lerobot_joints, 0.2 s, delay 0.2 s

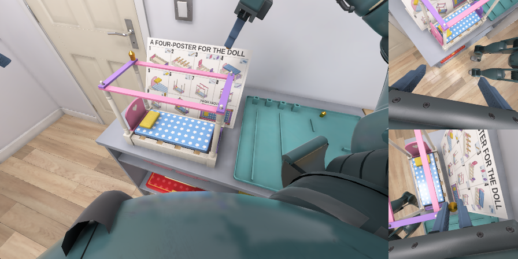R joints 113 68 -86 96 -74 94 -13, 471 -336 330, 25 24 -94, 70 -71 1, 17. L joints 113 45 -88 82 -55 93 130, 487 179 353, -3 -44 -90, -100 7 0, 110. Torso joints 390. Base. Head -27 49. Camera 98 -35 494, 58 -29 -76, -45 -89 0
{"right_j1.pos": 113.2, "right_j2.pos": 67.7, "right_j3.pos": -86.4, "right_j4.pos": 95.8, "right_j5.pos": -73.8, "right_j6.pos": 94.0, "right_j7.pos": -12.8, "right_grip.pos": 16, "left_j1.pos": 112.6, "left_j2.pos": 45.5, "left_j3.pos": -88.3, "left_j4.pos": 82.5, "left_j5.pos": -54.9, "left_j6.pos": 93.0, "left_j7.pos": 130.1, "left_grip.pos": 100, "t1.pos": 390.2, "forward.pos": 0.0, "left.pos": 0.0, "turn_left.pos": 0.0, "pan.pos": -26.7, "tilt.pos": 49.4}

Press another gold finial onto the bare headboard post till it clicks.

{"right_j1.pos": 114.3, "right_j2.pos": 56.5, "right_j3.pos": -86.6, "right_j4.pos": 100.1, "right_j5.pos": -73.0, "right_j6.pos": 89.8, "right_j7.pos": 1.9, "right_grip.pos": 0, "left_j1.pos": 112.6, "left_j2.pos": 45.5, "left_j3.pos": -88.3, "left_j4.pos": 82.5, "left_j5.pos": -54.9, "left_j6.pos": 93.0, "left_j7.pos": 130.1, "left_grip.pos": 100, "t1.pos": 390.1, "forward.pos": 0.0, "left.pos": 0.0, "turn_left.pos": 0.0, "pan.pos": -26.6, "tilt.pos": 49.4}
